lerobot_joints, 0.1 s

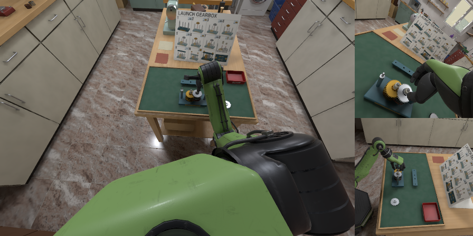R joints 17 15 123 -106 25, 501 -255 138, 0 0 -100, 91 -42 0, 26, tips 15 27 124, 23 67 125, 6 67 125, -10 40 66. Torso joints 685. Base. Camera 111 -18 639, 43 -13 -89, -29 -96 0
{"j1.pos": 16.6, "j2.pos": 15.3, "j3.pos": 122.7, "j4.pos": -105.6, "j5.pos": 24.6, "grip.pos": 27, "thumb_x.pos": 15.1, "thumb_y.pos": 26.6, "thumb_z.pos": 124.4, "index_x.pos": 23.4, "index_y.pos": 67.5, "index_z.pos": 125.2, "middle_x.pos": 6.1, "middle_y.pos": 67.4, "middle_z.pos": 125.2, "ring_x.pos": -9.8, "ring_y.pos": 40.0, "ring_z.pos": 66.3, "t1.pos": 684.7, "forward.pos": 0.0, "left.pos": 0.0, "turn_left.pos": 0.0}

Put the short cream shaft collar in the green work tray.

{"j1.pos": 14.1, "j2.pos": 15.1, "j3.pos": 121.0, "j4.pos": -101.4, "j5.pos": 24.8, "grip.pos": 27, "thumb_x.pos": 15.2, "thumb_y.pos": 26.4, "thumb_z.pos": 124.4, "index_x.pos": 23.3, "index_y.pos": 67.8, "index_z.pos": 125.3, "middle_x.pos": 6.9, "middle_y.pos": 67.5, "middle_z.pos": 125.2, "ring_x.pos": -9.8, "ring_y.pos": 40.0, "ring_z.pos": 66.9, "t1.pos": 684.7, "forward.pos": 0.0, "left.pos": 0.0, "turn_left.pos": 0.0}
